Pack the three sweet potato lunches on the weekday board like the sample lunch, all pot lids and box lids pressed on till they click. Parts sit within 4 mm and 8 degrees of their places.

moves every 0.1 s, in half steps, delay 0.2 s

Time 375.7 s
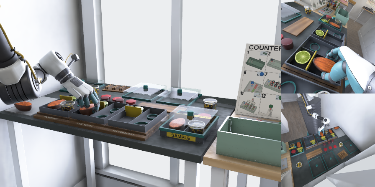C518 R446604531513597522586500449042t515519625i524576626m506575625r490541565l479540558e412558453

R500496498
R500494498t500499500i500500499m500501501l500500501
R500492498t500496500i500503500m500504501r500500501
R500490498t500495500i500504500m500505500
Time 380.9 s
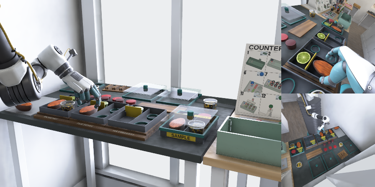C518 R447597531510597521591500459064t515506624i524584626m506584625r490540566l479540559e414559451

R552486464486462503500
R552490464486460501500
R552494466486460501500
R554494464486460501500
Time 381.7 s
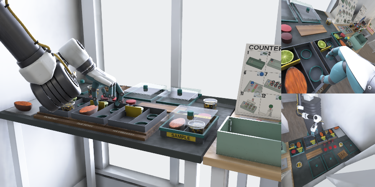C518 R466593517500600504600500509061t515509624i524584626m506584625r490540566l479540559e444554432

hold
hold
hold
hold
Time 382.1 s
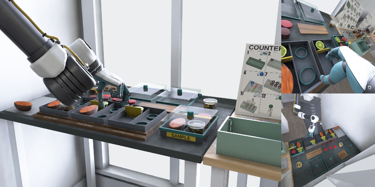C518 R471593514500600500598500520061t515509624i524584626m506584625r490540566l479540559e452550428

hold
R498498500
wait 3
R498496500 B502498502
B508491510
B517481520
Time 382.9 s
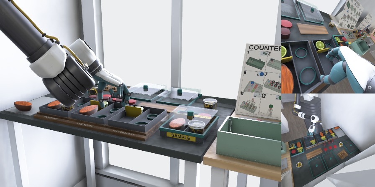C518 R471594514500600500598500520061t515509624i524584626m506584625r490540566l479540559e452550428

B526471531
B533463540
B539457547
B544453552
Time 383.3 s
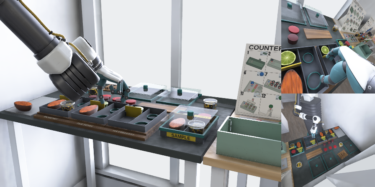C518 R470593526500600500597500525061t515509624i524584626m506584625r490540566l479540559e456550440

B545451553
B545451553
B542455550
B537460544
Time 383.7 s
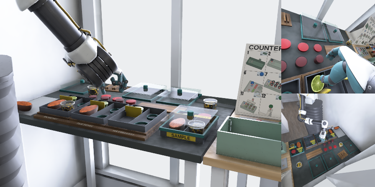C518 R466594563500600500592500539061t515509624i524584626m506584625r490540566l479540559e464550475

R494494496 B531467537
B523475527
B513485517
hold
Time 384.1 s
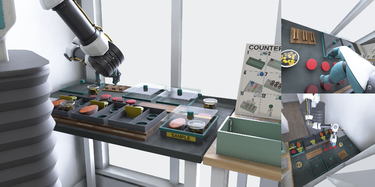C518 R458594595500600500587500550061t515509624i524584626m506584625r490540566l479540559e467550507

hold
hold
hold
hold
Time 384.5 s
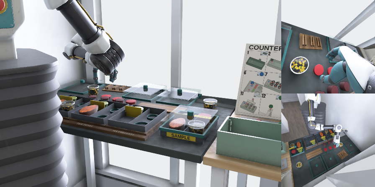C518 R455593601500600500585500553061t515509624i524584626m506584625r490540566l479540559e467550514

hold
hold
hold
hold
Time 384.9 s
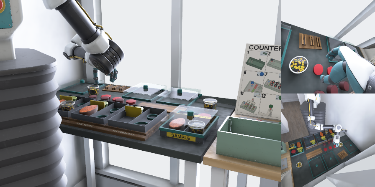C518 R455594601500600500585500553061t515509624i524584626m506584625r490540566l479540559e467550514

hold
hold
R500516498
R502534498
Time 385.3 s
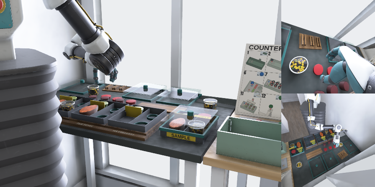C518 R455593601500600500585500553061t515509624i524584626m506584625r490540566l479540559e467550514

R502554496
R502560498
R500560496
R500552498
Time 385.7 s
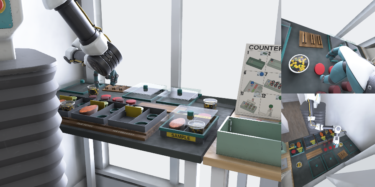C518 R455599601500600500585500553061t515509624i524584626m506584625r490540566l479540559e465552512

R500540498
R500526498
R498512498
R498502498
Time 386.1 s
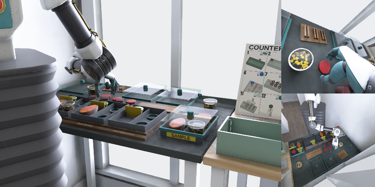C518 R456610601500600500585500553061t515509624i524584626m506584625r490540566l479540559e460555510

hold
hold
Rt500512500i500489500m500488500
hold
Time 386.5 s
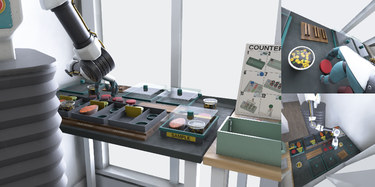C518 R456612601500600500585500553061t515509624i524584626m506585625r490540566l479540559e459556510

Rt500511500i500488500m500488500
Rt500501500i500498500m500500499
Rt500507499i499498499m500498499r500500498l500500499
Rt501512497i499496498m500496498r500500497l501500497
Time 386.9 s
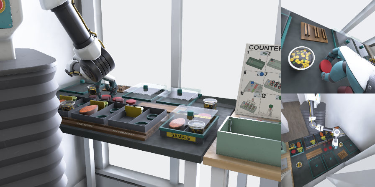C518 R456612601500600500585500553042t515517625i524575626m506574626r490540566l479540559e459556510

R500496500t501513498i499494499m500494499r500500497
R500486500t501514498i499492499m500492499r500500497l501501497
R500470500r500500497
R498456500r500500497l500500498
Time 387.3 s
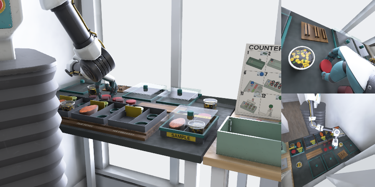C518 R456612601500600500585500553041t515519624i524575625m506575625r490540563l479540557e459556510

R498442496r500500497l500500498
R493432490
R488432471500498500500t501515497r500501497l500501498
R476446443
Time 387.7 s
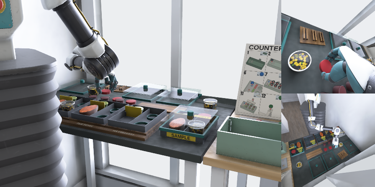C518 R456604600500600500585500553041t515519624i524574625m506574625r490540559l479540554e462554511

R469464424
R467478422r500501499l500501499
R471490432
R476496445
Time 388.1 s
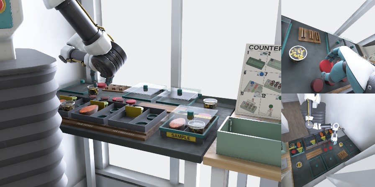C518 R452594590500600501585500553040t515519624i524574625m506574626r490541557l478541552e469551507

R484498465m500493498r499501499
hold
hold
hold
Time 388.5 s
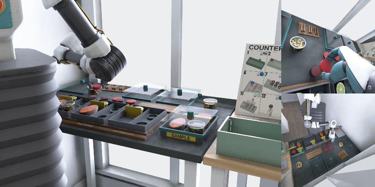C518 R448594580500600501585500553040t515519624i524574625m506574625r490542556l478542551e469553499

R498498500
hold
hold
R496498500
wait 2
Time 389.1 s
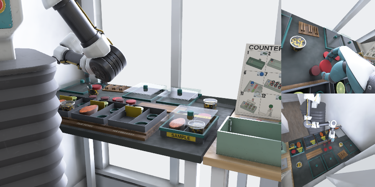C518 R448594580500600500585500553040t515519624i524574625m506574625r489542556l478542551e469553498

hold
R488506499505498492500t501519496i499491499m500491497r500501500
R476514498509500485500t503534489i498483496m500483494r500500501l501499501
R466524496513500479500t505547480i498475493m499477490
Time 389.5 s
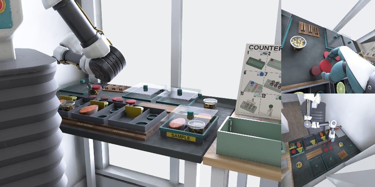C518 R448594581500600500585500553040t515519624i524574625m506574625r489542556l478542551e469553498

R466524498515500477500t505547479m499476490
R474524500513500479500t505548479i497473492m499475490r500501499l500500499
R482522499509500485500
R492516501t505547478m501476490
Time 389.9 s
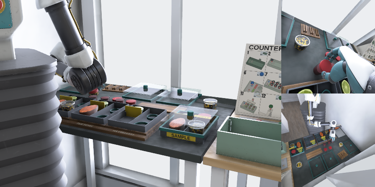C518 R443598580513599508583484553038t515521624i526574626m505573625r490542557l478541552e453562492

R498512498
R504504502
R506500504500500502500
R508500505493500513500
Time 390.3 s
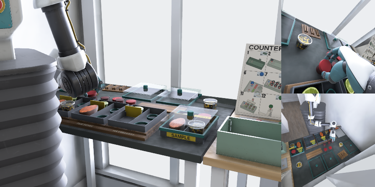C518 R442602581518598511582479553037t515521624i527574626m505572625r490543556l478541551e447564490

R506502506485500523500
R504504504484500525500
R502506502485500523500
R500504500491500515500
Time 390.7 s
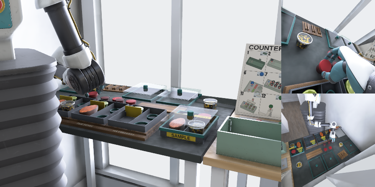C518 R443603581508600505584490553037t515521624i527573626m505572625r490543556l478541551e451563492

hold
hold
Rt506548478i494473491
hold
